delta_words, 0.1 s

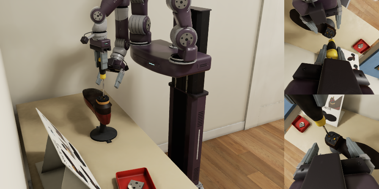R -171 520 1330, -31 72 -63, -90 0 44, 94. L -186 410 1274, 0 100 -1, 66 -1 -75, 33. Base. Camera 795, 0 40 92, 100 1 0

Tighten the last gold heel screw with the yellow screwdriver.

R right 0 L up 3 cw 11 close 33 B500500500
